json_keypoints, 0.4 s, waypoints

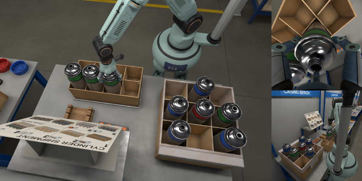R 296 -381 269, -1 0 -100, 96 26 -1, 90, tips 0 -55 147, 46 26 147, -45 24 147. Base. Camera 792 -156 1083, -47 -7 -88, -16 99 0
{"arm": {"points": [297.3, -381.4, 388.9, 243.0, -395.6, 269.5, 349.0, -366.5, 268.4], "thumb": [0.0, -55.1, 146.9], "index": [46.3, 25.6, 146.8], "middle": [-44.9, 24.1, 146.5]}, "base": [0.0, 0.0, 0.000]}

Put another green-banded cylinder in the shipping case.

{"arm": {"points": [297.2, -381.3, 386.8, 249.0, -393.8, 267.3, 342.8, -368.2, 266.3], "thumb": [0.0, -56.2, 146.9], "index": [47.4, 26.6, 146.7], "middle": [-45.9, 25.1, 146.5]}}
